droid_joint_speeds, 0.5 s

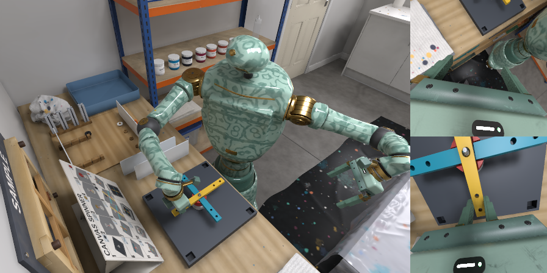R joints 84 16 -73 71 125 -123 -57, 545 -76 96, -16 8 -98, 47 88 0, 23. L joints -24 80 60 110 163 -122 -10, 360 411 274, 15 -54 -83, -96 -27 1, 110. Torso joints 288. Base. Camera 977 171 934, -68 -26 -68, -39 92 4

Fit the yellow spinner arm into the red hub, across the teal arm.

[0.03, 0.00, 0.00, 0.00, 0.04, -0.02, 0.02, 0.88, 0.00, 0.00, 0.00, 0.00, 0.00, 0.00, 0.00, 0.00, 0.000, 0.000, 0.000, 0.000]
